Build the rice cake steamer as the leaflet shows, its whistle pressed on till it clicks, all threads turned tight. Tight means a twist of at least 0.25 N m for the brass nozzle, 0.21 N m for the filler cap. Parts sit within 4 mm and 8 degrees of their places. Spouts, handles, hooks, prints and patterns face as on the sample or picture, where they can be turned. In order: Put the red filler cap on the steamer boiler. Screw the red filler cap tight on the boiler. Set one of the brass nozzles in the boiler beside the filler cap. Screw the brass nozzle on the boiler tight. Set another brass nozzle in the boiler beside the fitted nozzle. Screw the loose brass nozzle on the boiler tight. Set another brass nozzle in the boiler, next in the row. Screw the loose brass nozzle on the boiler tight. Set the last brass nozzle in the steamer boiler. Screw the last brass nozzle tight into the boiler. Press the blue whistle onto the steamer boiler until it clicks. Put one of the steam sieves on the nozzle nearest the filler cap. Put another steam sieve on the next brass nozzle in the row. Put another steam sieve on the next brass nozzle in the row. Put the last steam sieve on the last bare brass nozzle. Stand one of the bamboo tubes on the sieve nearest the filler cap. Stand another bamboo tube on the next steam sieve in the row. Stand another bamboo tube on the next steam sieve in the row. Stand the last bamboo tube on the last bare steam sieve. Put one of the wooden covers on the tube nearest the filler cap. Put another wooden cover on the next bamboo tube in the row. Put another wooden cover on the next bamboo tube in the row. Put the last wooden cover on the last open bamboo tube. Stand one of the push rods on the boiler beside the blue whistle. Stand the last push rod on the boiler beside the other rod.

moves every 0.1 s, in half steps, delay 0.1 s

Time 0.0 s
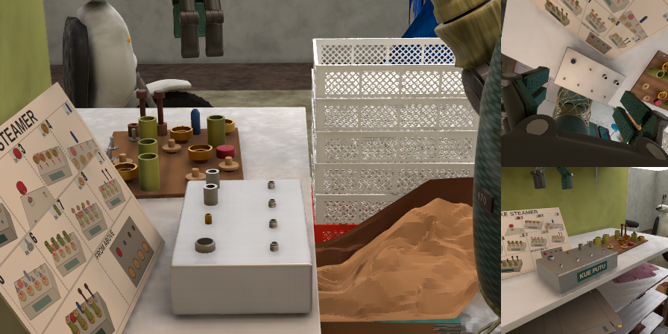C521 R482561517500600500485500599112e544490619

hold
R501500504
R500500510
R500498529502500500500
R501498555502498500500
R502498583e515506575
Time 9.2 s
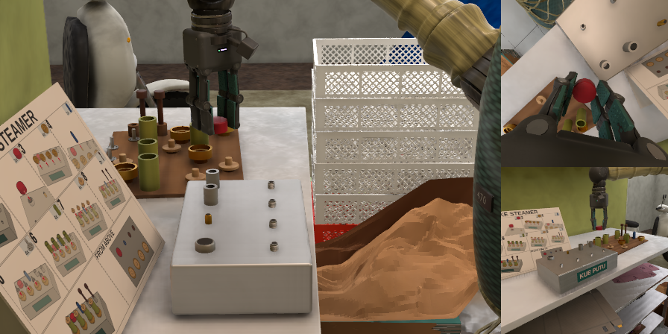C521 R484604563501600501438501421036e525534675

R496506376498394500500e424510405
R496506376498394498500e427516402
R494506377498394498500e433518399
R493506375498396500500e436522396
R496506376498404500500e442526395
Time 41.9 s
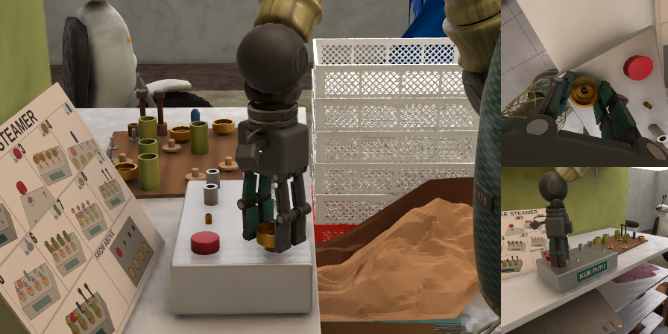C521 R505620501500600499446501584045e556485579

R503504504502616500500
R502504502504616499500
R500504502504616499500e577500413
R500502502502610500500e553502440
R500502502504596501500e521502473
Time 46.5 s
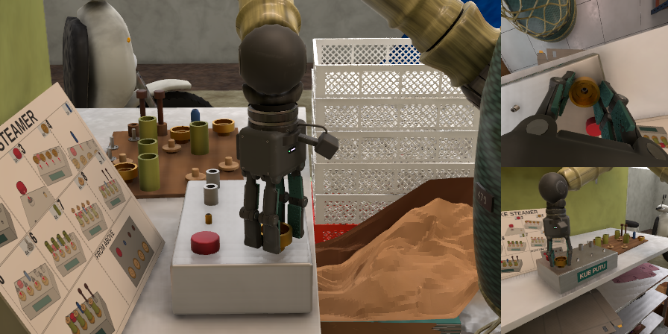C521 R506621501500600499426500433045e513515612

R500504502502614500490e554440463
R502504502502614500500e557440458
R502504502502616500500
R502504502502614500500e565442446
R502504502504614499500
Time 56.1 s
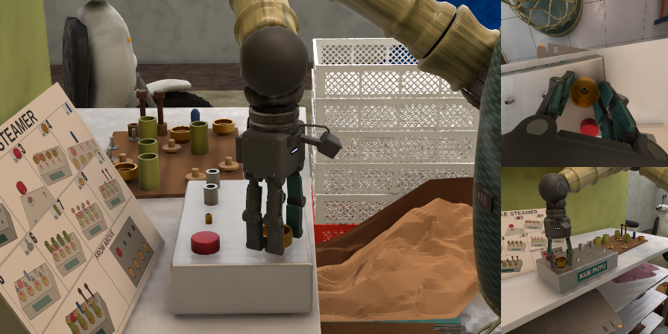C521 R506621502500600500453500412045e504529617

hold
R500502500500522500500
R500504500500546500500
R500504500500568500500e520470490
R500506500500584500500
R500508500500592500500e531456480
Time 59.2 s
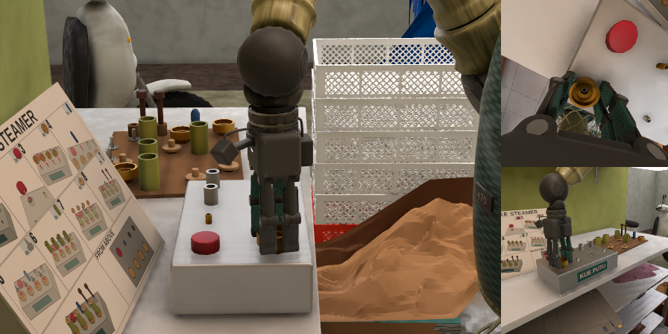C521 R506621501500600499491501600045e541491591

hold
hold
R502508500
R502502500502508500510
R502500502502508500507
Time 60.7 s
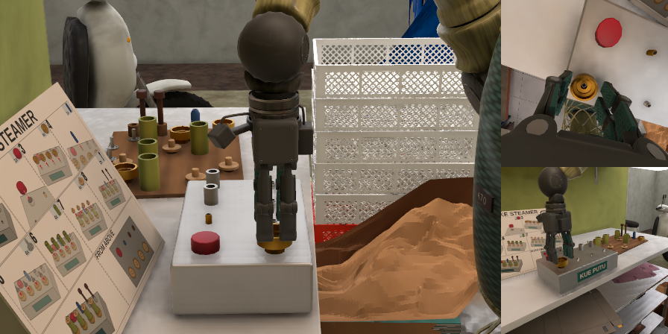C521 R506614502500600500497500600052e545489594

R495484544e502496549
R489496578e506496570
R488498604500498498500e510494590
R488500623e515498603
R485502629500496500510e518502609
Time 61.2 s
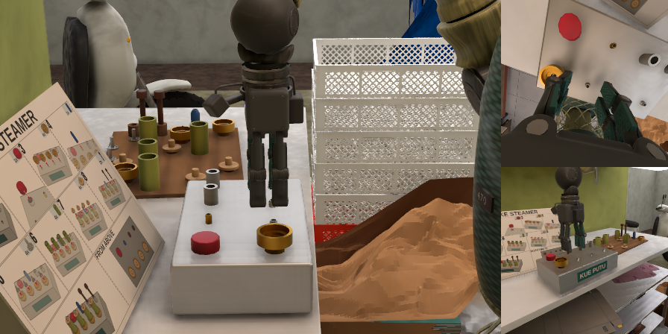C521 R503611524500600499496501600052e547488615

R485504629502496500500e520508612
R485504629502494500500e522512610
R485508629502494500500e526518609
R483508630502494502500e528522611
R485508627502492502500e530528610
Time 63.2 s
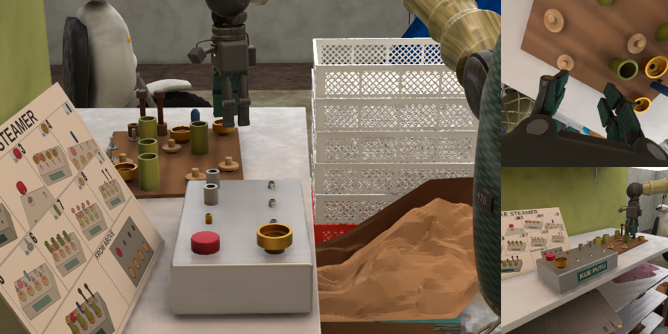C521 R489622643500600499472501596062e578564724

R487506588502498500500e517640535
R487506596502498500500e520636527
R486506605502498500500e520622518
R487506607
R489504590
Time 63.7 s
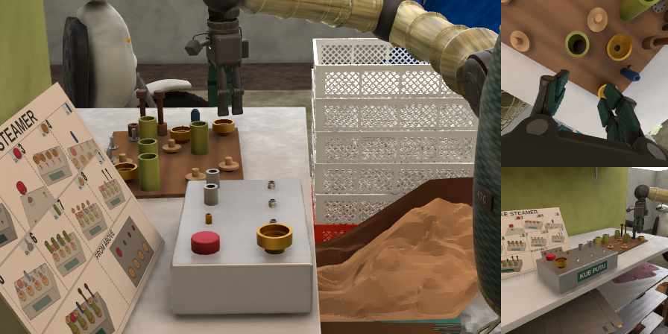C521 R485625669500600498470501595062e584599730

R493502565504500499500e513532504
R495498538e511506504
R499498515
hold
hold
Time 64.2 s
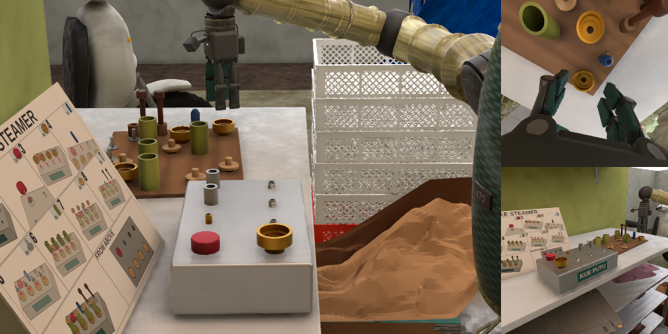C521 R484625679500600500470501595062e586603731

hold
hold
hold
hold
hold
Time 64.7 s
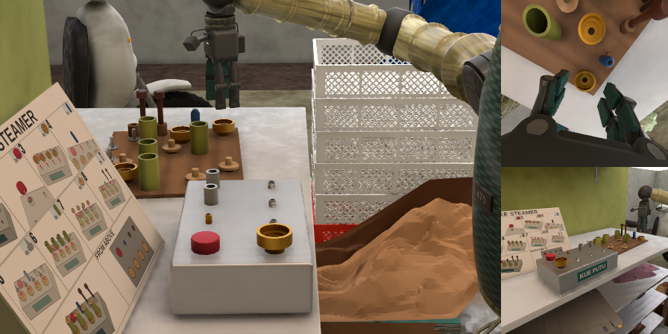C521 R485625678500600500470500595062e586603731

hold
R499504504
R498502502
hold
hold
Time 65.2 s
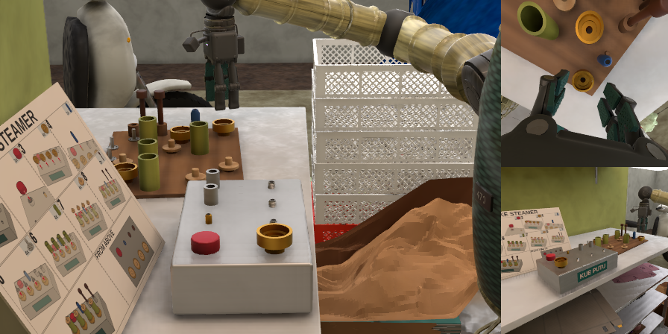C521 R484626680500600500470500595062e586604731

hold
R503512495
R504528497e511508504
R502542498
R502550498
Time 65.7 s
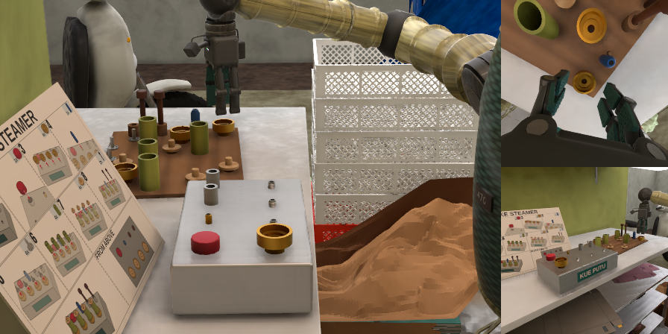C521 R485630679500600500470500595062e588605731

R500546500
R500534500
R502520498
R501510496
R501504496
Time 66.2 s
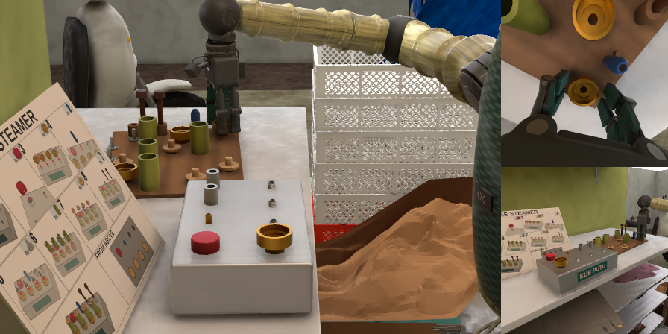C521 R485639679500600500470500595062e589607731

R501500496
hold
R500498498500500500475
R500500500
hold
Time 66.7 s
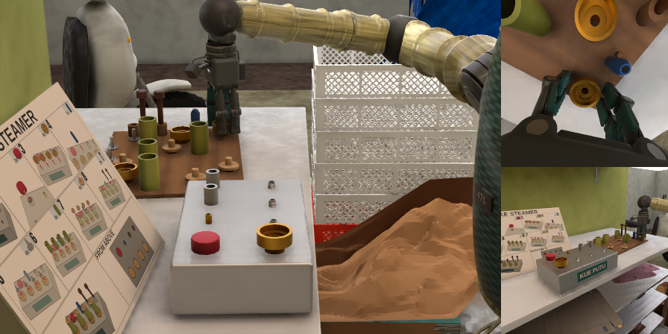C521 R485639679500600500470500595046e589607731

hold
hold
hold
R500490500
R502476498
R502444489500496500500
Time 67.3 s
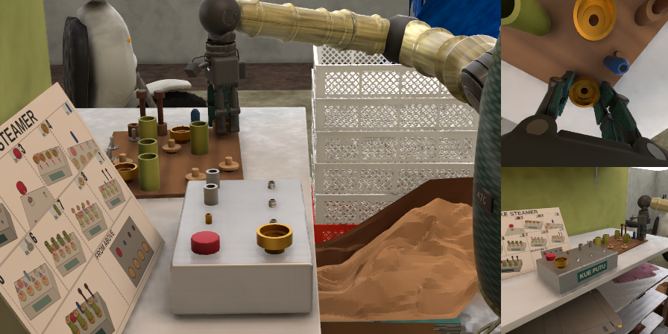C521 R485637679500600500470500595046e589607731

R504414477500492500500
R506398448500484500500
R511400414502470500500
R516422387502450500500
R519448370500432500500
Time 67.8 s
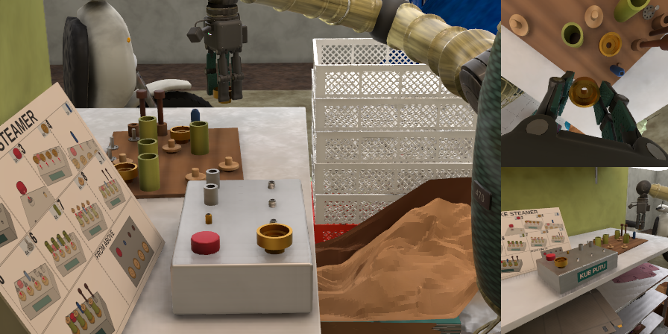C521 R487615663500600501449500586046e580590729

R517472362500414500500
R517492362498402498500
R518502366498394498500
R517504372498390498500
R516504376498388498500e436436456
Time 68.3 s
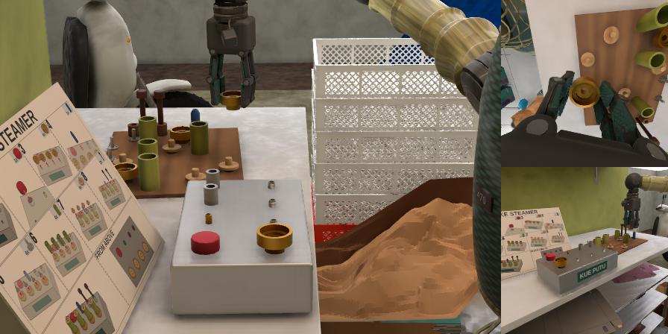C521 R492610626500600502401500512046e565566720

R516506376496390499500
R517504370496390499500
R518500366498388498500e418438429
R518502366498388498500e413448422
R517506370498390498500e414454415
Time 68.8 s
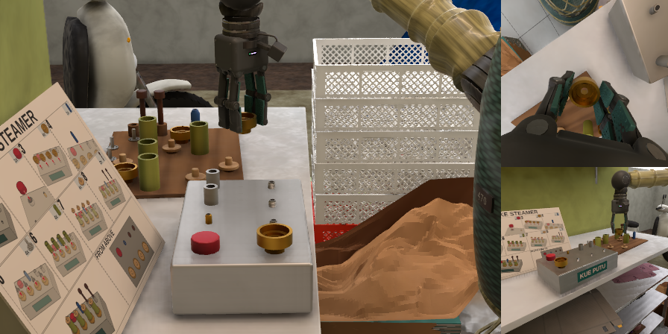C521 R496611592500600501439501421046e544548701

R518506368498388498500e412460407
R518504366498386498500e411470402
R516504366498388498500e412478397
R516506368498392498500e415488393
R518506368498398498500e420494387
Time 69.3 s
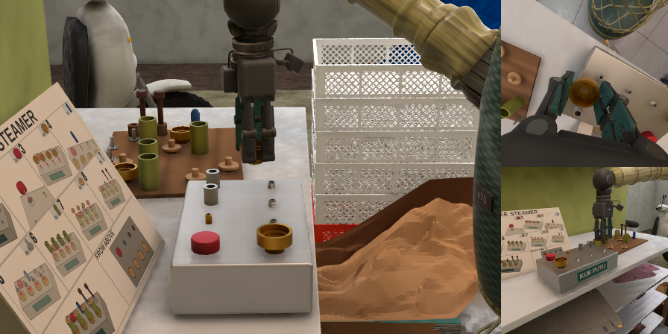C521 R502613553500600501544501410046e520540673

R516504366498406498500e425496382
R516502368498420500500e433496379
R515504379498438500500e445498387
R512504408498460498500e460504414
R508502437496476499500e476504444
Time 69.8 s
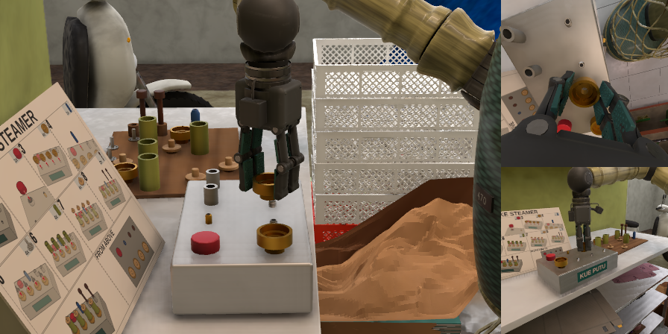C521 R506614523500600501586500449046e504539643

R504500467e488504472
R500500488498496500500
hold
hold
hold
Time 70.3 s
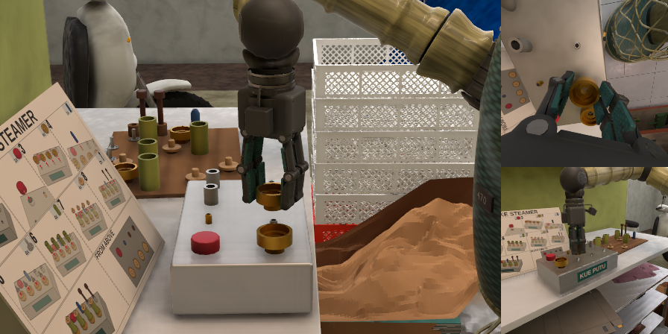C521 R506614520500600500588500452046e503539639

hold
hold
R502498498
R501496496
R501496496
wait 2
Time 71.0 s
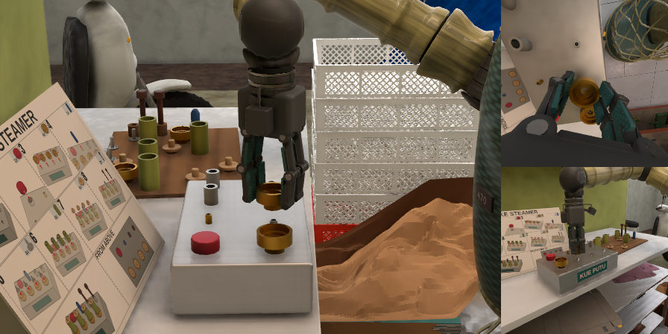C521 R506613520500600500588500452046e503539639

R500510500
R502522500
R502522500
R500516500
R500512500
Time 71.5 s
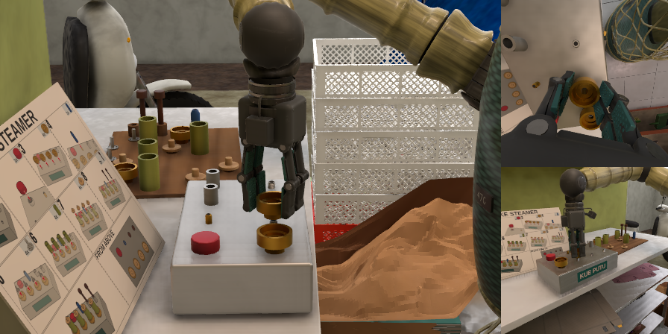C521 R506618520500600500588500452046e502540639

R500510500
R502508500
R502508500
R500508500
R500506500
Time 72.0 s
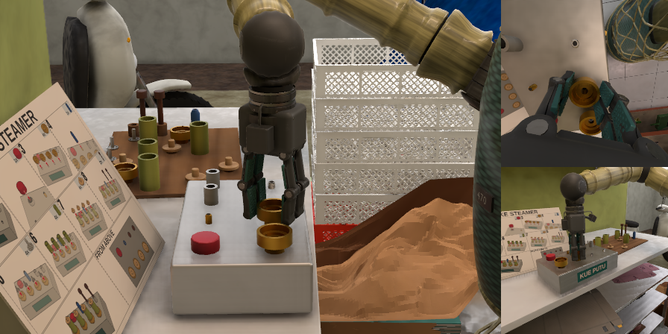C521 R506620520500600500588500452046e501541638

hold
hold
R500502498500528502500e502494498
R500502498500558502500
R500502498500580502500
R500502498500598502500e522458489
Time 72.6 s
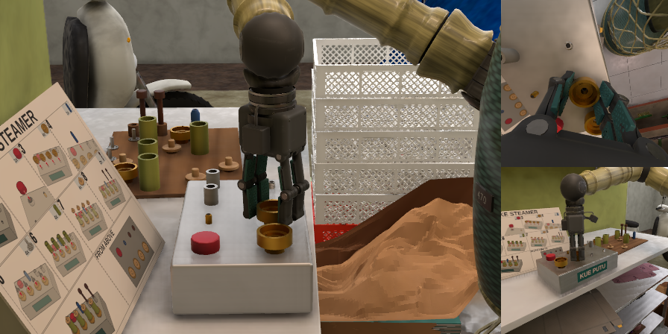C521 R506620520500600500565500424046e503537637

R500502500500608502500
R500502500500612502500e529448484
R500502500502612502500
R500502500502612500500e534444477
R500502500502612500500
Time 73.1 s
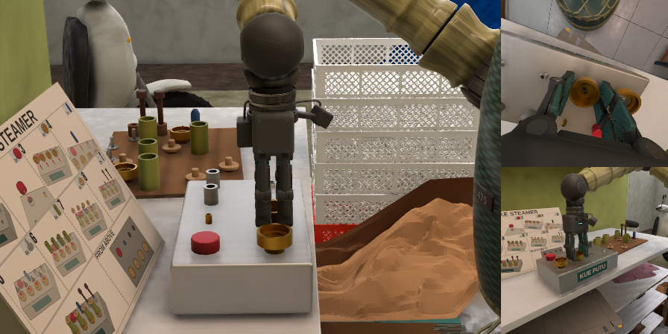C521 R506620520500600499478500402046e511523634

R500502500502612502500e539442472
R500502500502612502500
R500502500502614500500e546438462
R500502500502618500500
R502502500502618500500e556436452
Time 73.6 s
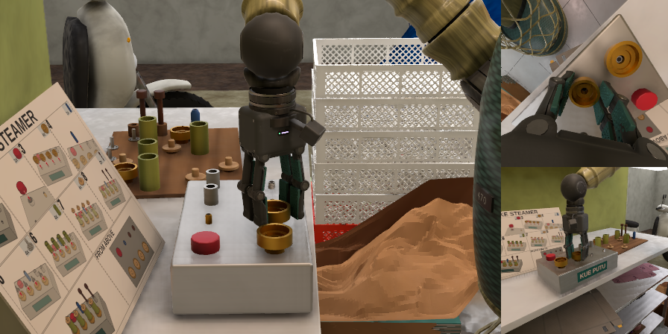C521 R506620520500600499404500471046e523507625

R502502500502618500500
R502502500502618500500e564440440
R502502500502616500500
R502502502502618500500
R502502502502616500500e573450424
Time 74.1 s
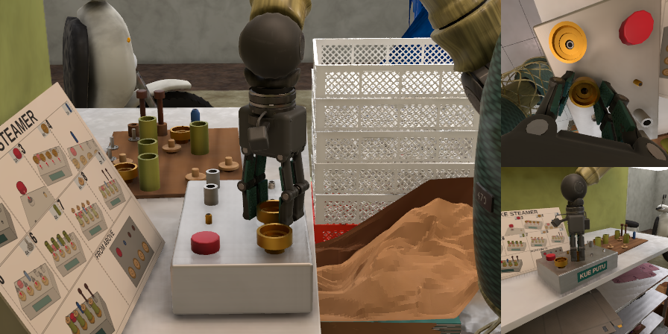C521 R506620520500600499431500572046e541491610

R502504502502618500500
R502504502502618500500
R502502502502618500500e574470412
R502502502502618500500
R502502502502616500500
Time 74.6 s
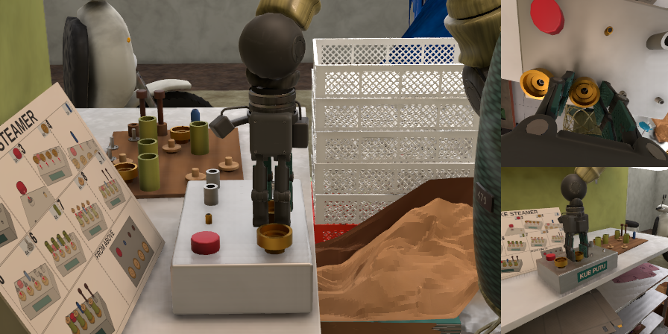C521 R506620520500600499534501594046e562481589

R502502502504598499500
R502500502504564499500e540496445
R500502502502534500510
R500502502502512500506
hold
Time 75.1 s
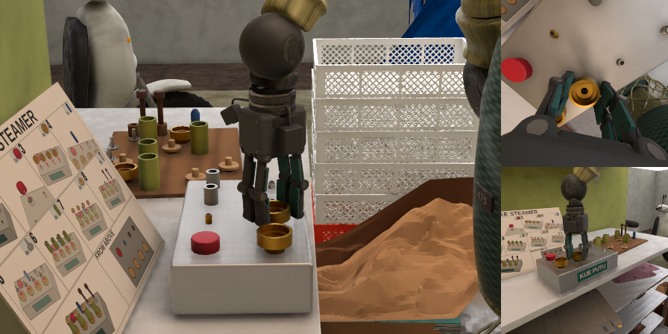C521 R506621520500600499584501555056e571479577

R502500498
R502498498502484500500
R502500500502458500500
R500500500500430498500
R500500500500402498500e434514578
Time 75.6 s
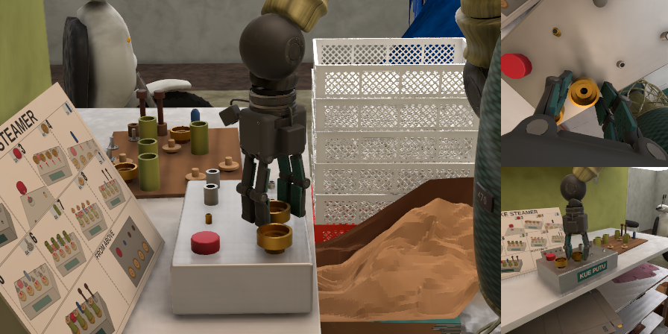C521 R506621520500600501570500571052e567480582

R500500500500386498500
R500500500498384500500
R500500498498384500500e419534585
R502500500500384500500
R500500500500382498500
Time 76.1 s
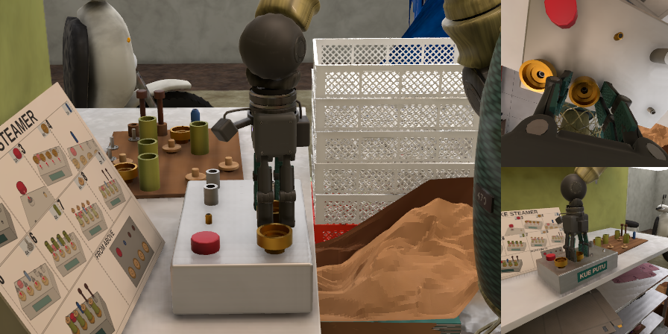C521 R506620520500600500473500596052e546487605

R500500498500382498500e421558575
R500500498500382500500
R500502500500384500500e431562561
R502500500500382498500
R500500500500384498500e436566549
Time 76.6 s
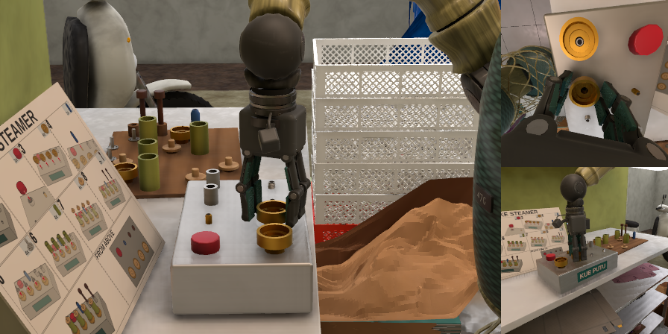C521 R506620520500600500402500518052e527504622

R500500498500384500500
R502502498500386500500e448564537
R502502500500388498500
R500500500500388498500e457562529
R500500500500388500500
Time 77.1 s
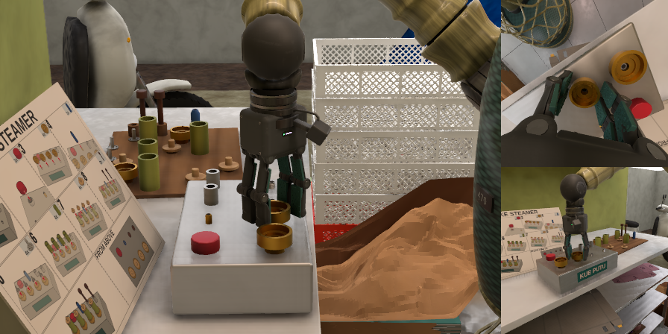C521 R506621520500600500437500422052e513520632

R502500498500386500500e462558522
R502500498500388500500
R498502500500390498500e469554516
R500500500500392498500
R502500500500394500500e474550511
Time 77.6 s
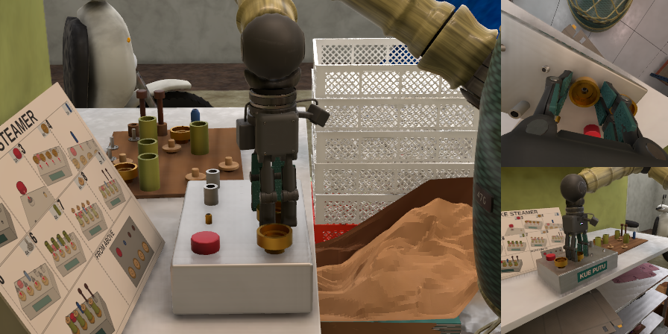C521 R506621520500600500536500407052e504535637

R502500500500396500500
R500502500500418500500
R500500498500448500485e488524502
R502500498500474500500
hold
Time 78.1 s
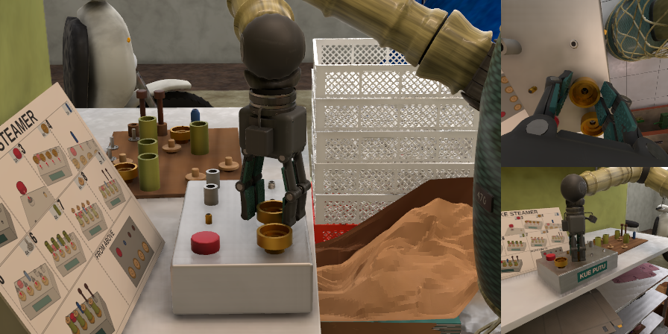C521 R506621520500600500589500454047e500543638

hold
hold
hold
R500502500500528500500
R500502500500558500500
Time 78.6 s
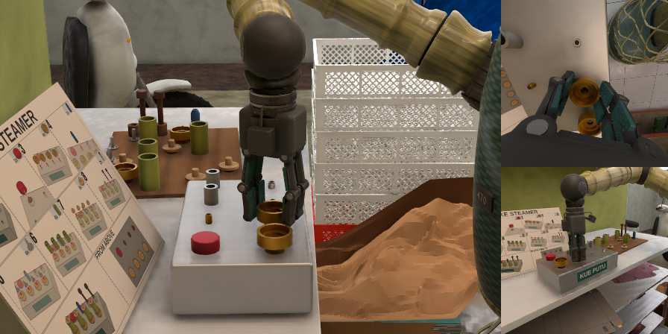C521 R506621520500600500586500449046e501542638

R502502500500582500500e515468493
R502502500500598500500
R502502500500608500500e524456489
R502502500500608500500
R502502500500608500500e527452484
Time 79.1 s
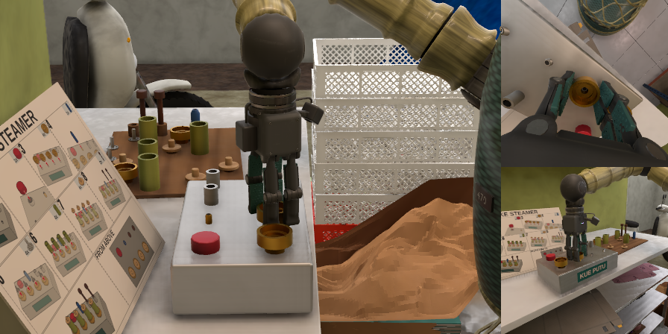C521 R506621520500600500515500401046e507531636

R502504500500612500500
R502504500500612500500e533446479
R502504500500614500500
R502504498500614502500e541442471
R502504498502616502500
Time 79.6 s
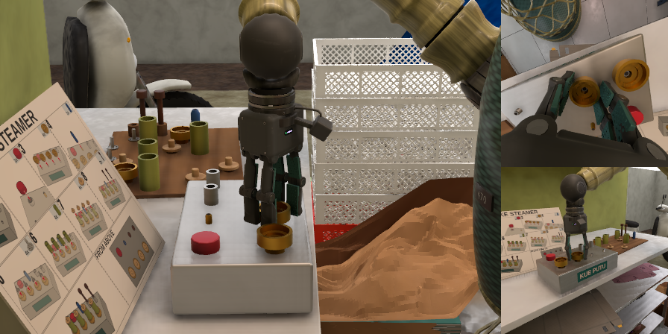C521 R506621520500600500415500447046e516516630

R502504498502618500500e551436461
R502504498500618500500e555436456
R502504500502620502500e559436449
R502504500502620500500
R502504500502620500500
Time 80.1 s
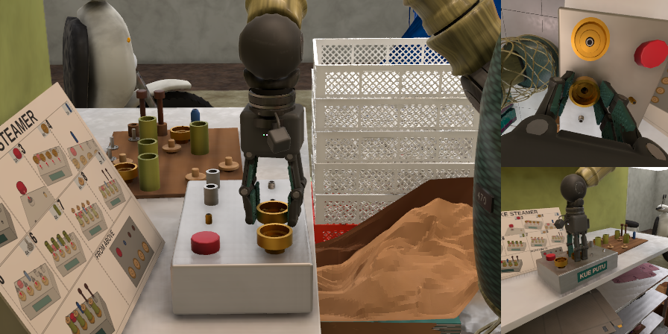C521 R506621520500600500409501542046e531499619

R502504500502618502500e569440429
R500504500502618502500
R500504500502618502500
R500504500502618502500e578454413
R500504500502618502500
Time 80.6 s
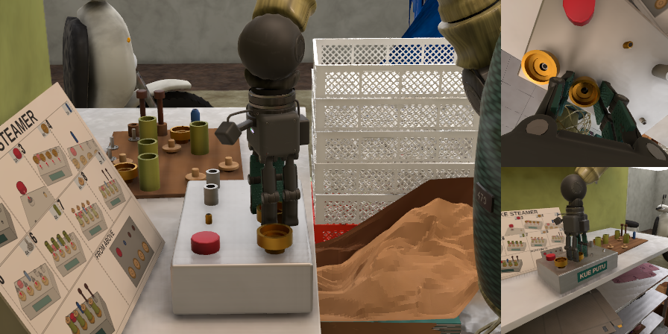C521 R506621520500600499497501600046e551485600

R500504500502618500500
R500502500504620499500e581478404
R500502500504602501500
R500502500504570501500
R500502502504536499510
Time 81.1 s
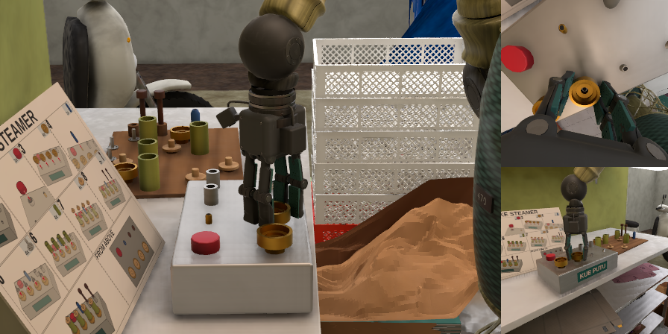C521 R506621520500600499579501561046e569480579

R500502502502514500506
hold
hold
R500498498500488500500
R500500498500462500500e472502532
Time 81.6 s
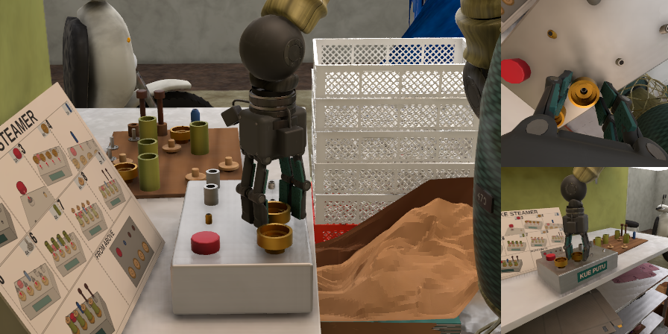C521 R506621520500600500581500559052e570479578

R500500500500432500500
R500500502500406498500
R500500500500388498500e423524585
R500500500500384500500
R500500500500382500500e419538585
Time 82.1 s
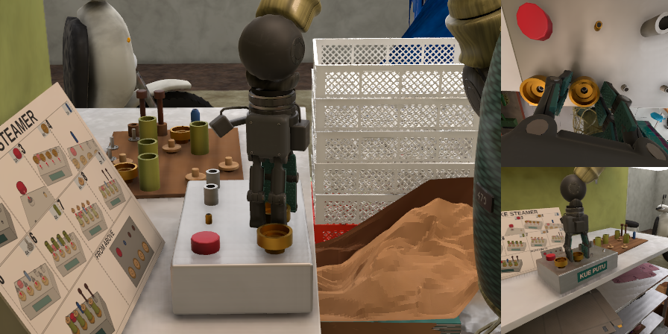C521 R506621520500600500506500600052e553484597

R502500498500382500500
R500502498500382498500
R500502500500384498500e423556573
R500500500500384500500
R500500500500384500500e433562560
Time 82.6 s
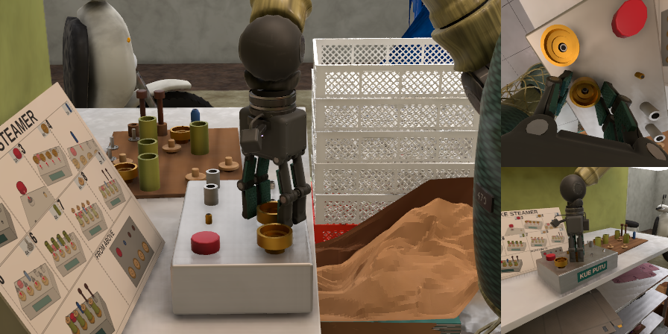C521 R506621520500600500414500551052e533497617

R502500498500382498500
R500500500500382498500
R500500500500382500500e444566544
R502500500500384500500
R500502498500388498500
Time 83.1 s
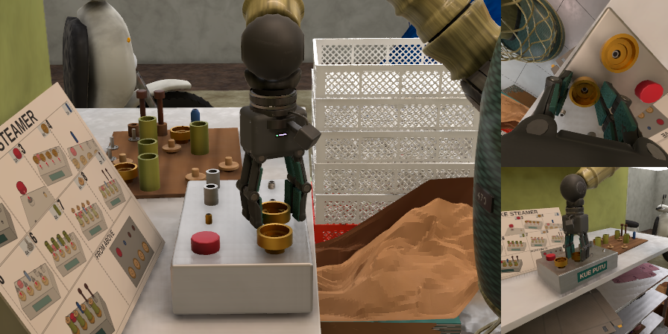C521 R506621520500600500422500437052e517515629

R500500498500388498500e456560527
R502500500500388500500
R500502500500388500500e464558522
R502500498500388500500
R500500498500390498500e469554516
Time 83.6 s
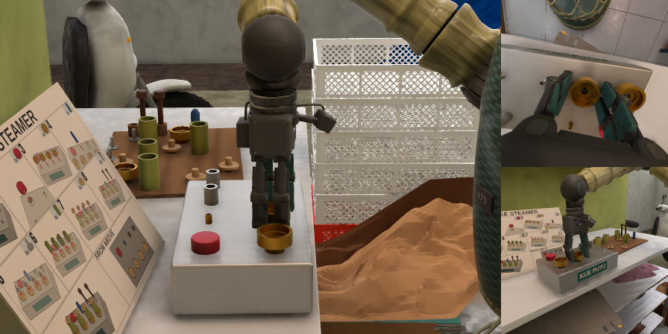C521 R506621520500600500505500400052e507530635

R500500500500392498500
R500502500500392500500e474550511
R502500500500394500500
R502500500500416500500e483538505
R500500498500446500485
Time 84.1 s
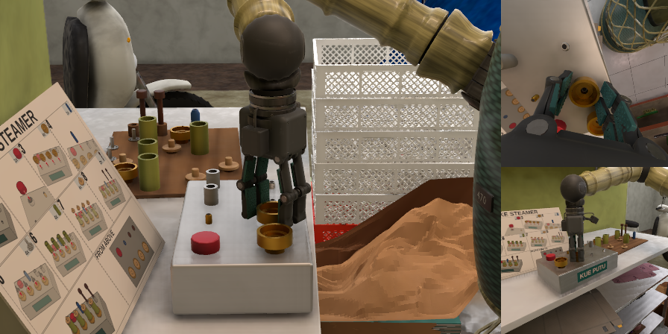C521 R506621520500600500584500446052e500542638

R500500498500474500500
R502500500500490500500
R502500500
hold
hold
R500500500500526500500
